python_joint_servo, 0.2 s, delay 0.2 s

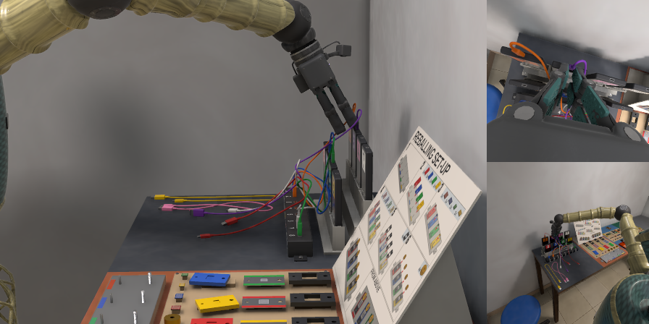R joints 125 48 51 97 -94 -63 64, 874 -353 210, 45 -14 -88, -28 -96 0, 10. Torso joints 564. Base. Camera 285 -1889 521, 23 94 -23, 97 -24 -3
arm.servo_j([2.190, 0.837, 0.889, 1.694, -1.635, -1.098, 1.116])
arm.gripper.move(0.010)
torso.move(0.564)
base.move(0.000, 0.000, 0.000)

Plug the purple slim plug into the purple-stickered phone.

arm.servo_j([2.181, 0.840, 0.906, 1.678, -1.601, -1.112, 1.080])
arm.gripper.move(0.006)
